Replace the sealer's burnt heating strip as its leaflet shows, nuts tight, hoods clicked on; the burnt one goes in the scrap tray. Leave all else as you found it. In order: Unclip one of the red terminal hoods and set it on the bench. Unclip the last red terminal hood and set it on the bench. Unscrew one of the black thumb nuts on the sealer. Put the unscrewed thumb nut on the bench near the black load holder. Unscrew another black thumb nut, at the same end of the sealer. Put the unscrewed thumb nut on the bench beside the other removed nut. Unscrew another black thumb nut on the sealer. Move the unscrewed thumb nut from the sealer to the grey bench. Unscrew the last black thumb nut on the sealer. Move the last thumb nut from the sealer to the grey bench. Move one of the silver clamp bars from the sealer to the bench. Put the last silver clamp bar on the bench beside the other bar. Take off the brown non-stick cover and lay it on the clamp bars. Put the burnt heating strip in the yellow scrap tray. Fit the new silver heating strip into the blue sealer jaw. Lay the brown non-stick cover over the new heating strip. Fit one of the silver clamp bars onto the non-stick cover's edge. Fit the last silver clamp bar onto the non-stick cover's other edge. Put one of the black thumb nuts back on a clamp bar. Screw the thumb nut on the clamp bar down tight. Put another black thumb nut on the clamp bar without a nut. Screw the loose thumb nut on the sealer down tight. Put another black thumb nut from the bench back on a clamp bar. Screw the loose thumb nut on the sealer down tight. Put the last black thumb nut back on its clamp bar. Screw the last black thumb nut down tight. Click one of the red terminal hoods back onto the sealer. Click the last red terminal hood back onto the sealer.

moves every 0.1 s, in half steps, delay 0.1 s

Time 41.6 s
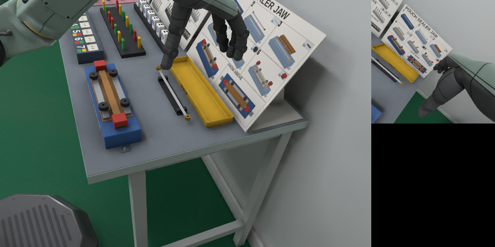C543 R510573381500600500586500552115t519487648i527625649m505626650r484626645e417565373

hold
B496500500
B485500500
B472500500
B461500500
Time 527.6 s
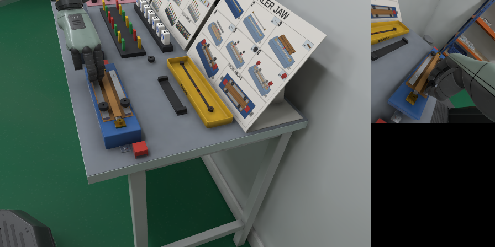C543 R443619428501600500543500410016t519538648i531574650m508573650r487551567e370557388

Rt501499500i500501500m500501500
R501500502500500500500
Rt501497500i500503500m500503500
Ri500503499m500503499
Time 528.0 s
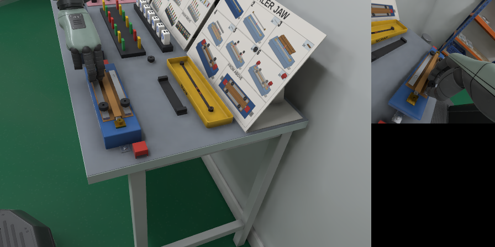C543 R443619428500600500541500409019t519536648i531575650m508575650r487551567e371557389

Rt500498500i500502500
R499500498498486501500t500501500
R499502498500454500500t500501500i500501500m500501500r500498504
R497502499500426500500t500500501m500501501r500497507
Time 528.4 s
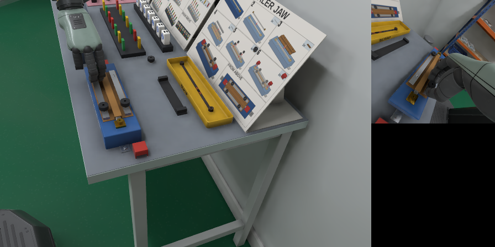C543 R443619428500600500550500413024t519535648i531578650m508578649r487551568e370557388

R496500498500416500500r500497508
R498498497502418499500t500499500r500499507
R499500498502420499500r500500505
R499500498502424499500
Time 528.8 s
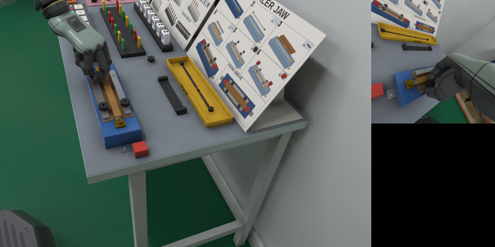C543 R442619428499600500591501458025t519534649i531579650m508579650r487548577e358562374

R499500498502430499500r500500502
R499500498502436499500
R499500498502440499500
R499500498502444499500
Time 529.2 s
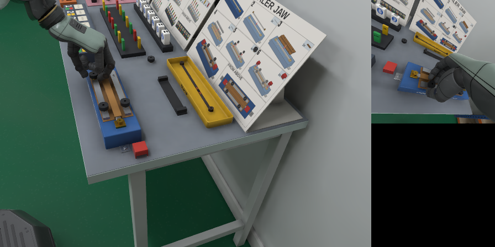C543 R442619428499600499599501510025t519534648i531579650m508579650r487548579e350564363

R502500499502448499500
R502500499502450499500
R502498499502452499500
R499500498502452499500
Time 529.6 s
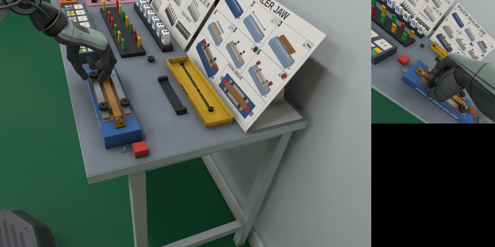C543 R442619428500600499587500549025t519534648i531579650m508579650r487548579e347564360

R502500499503450501500
R502500499501450502500
R502500499500448500500
R502500499500444500500
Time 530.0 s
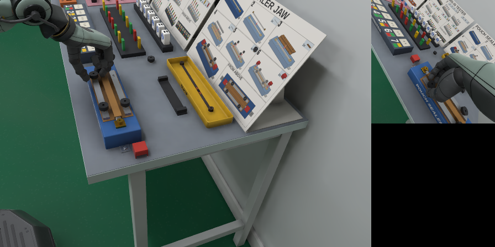C543 R442619427500600500562500578025t519534648i531579650m508579650r487548579e350564362

R502500499500440500500
R502500499498436501500
R502500499498430501500
R502500499499424503500
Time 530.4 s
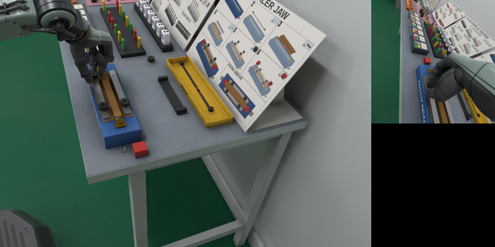C543 R443619427501600500519500598025t519534648i531579650m508579650r487548579e359563365

R502500499499418503500
R503500501498414501500
R503500501498414501500
R501500502497412502500t500502500i500498500m500498500
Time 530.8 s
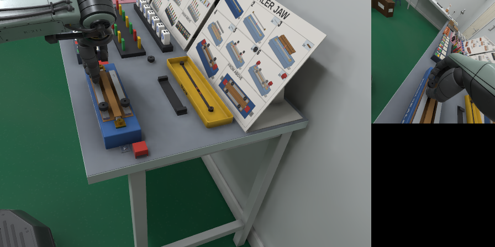C543 R443619427501600501457500590025t519534648i531579650m508579650r487548579e377559371

R501500502497412502500t500504500i500495500m500495500
R500498500497424502500
R500498500497456502500t500499500i499500500m500499500
Rt501508498i499496499m500496498r500500499
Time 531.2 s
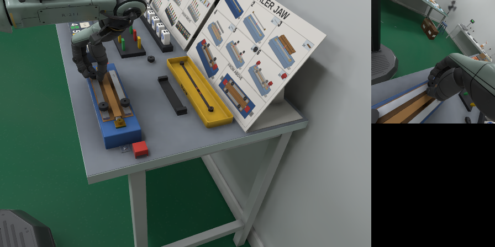C543 R443619428500600501414500550019t519537648i531576650m508575650r487548579e394550381

Rt502521493i498490496m499491495r500500496
Rt503530488i498485494m499486493
R499498498500512500500t504531487i498484494m499485493r500500496
R499498498500546500500t505531487i498484494r500500497
